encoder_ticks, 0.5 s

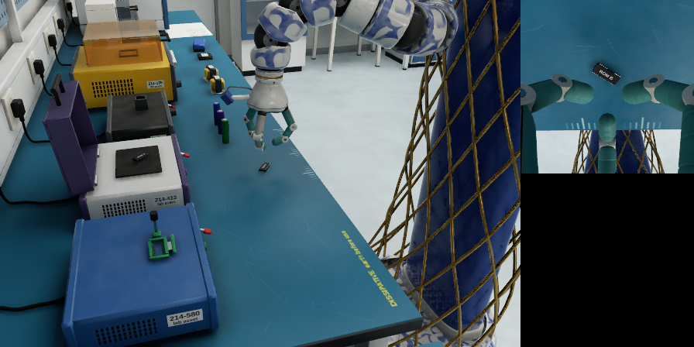R joints -32 2 -33 35 -77 -37 105, 478 10 860, 6 3 -100, -54 -84 -6, 31, tips 0 -23 133, 21 12 132, -20 12 133. Torso joints 670. Camera 729 915 1328, -22 -84 -50, -97 26 -1
1680,2075,1676,2451,1173,1628,3243,31,0,-23,133,21,12,132,-20,12,133,670

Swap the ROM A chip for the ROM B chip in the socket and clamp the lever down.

1774,2065,1688,2413,1239,1632,3348,31,0,-23,133,20,11,133,-20,12,133,670
